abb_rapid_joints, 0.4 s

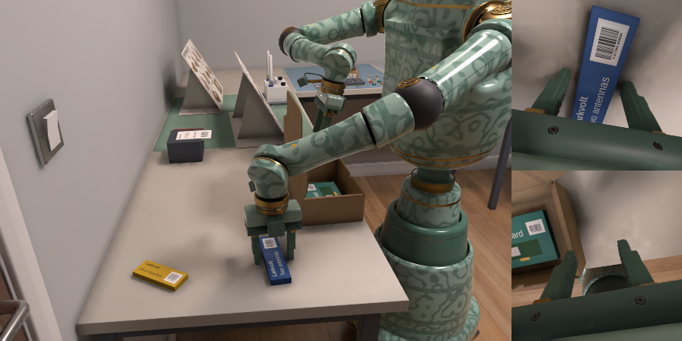R joints 81 24 -95 127 98 -116 149, 355 -61 936, 24 -3 -97, -12 -99 0, 50. L joints 79 27 -100 44 114 -79 -54, 595 309 815, -1 0 -100, -100 7 1, 62. Torso joints 349. Base. Camera 781 1018 1370, -19 -88 -43, -97 23 -4
T_ROB_R: MoveAbsJ [81.2,23.7,-94.8,126.8,98.3,-116.4,149.2], vmax, fine, tool0;
T_ROB_R: g_MoveTo 50.1;
T_ROB_L: MoveAbsJ [78.9,27.3,-99.6,43.7,114.3,-79.5,-53.9], vmax, fine, tool0;
T_ROB_L: g_MoveTo 61.7;
Set_torso [349.0];
Set_base [0.0,0.0,0.0];

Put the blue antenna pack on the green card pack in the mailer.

T_ROB_R: MoveAbsJ [81.2,23.7,-94.8,126.8,98.3,-116.4,149.1], vmax, fine, tool0;
T_ROB_L: MoveAbsJ [78.5,26.9,-99.5,43.1,114.0,-79.0,-54.3], vmax, fine, tool0;
Set_base [-0.1,0.0,0.0];
